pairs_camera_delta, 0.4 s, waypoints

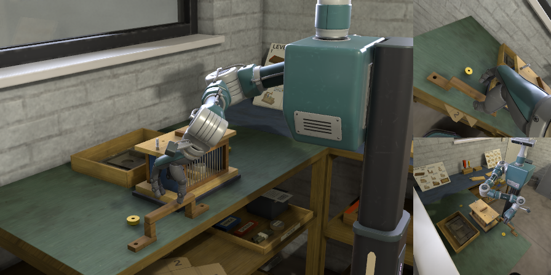R -91 140 1253, -1 94 35, -79 -22 58, 48, tips 14 15 124, 24 78 126, 6 78 126, -10 40 66, -21 39 60. Base. Camera 1486, -1 -94 -33

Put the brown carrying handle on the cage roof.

position x=+0 y=+7 z=+3 grip=-7 thumb thumb_x=+1 thumb_y=+5 thumb_z=+0 index index_x=+0 index_y=-6 index_z=+0 middle middle_x=+0 middle_y=-6 middle_z=+0 ring ring_x=+0 ring_y=+0 ring_z=+0 little little_x=+0 little_y=+0 little_z=+0 | base forward=+0 left=+0 turn_left=+0.0
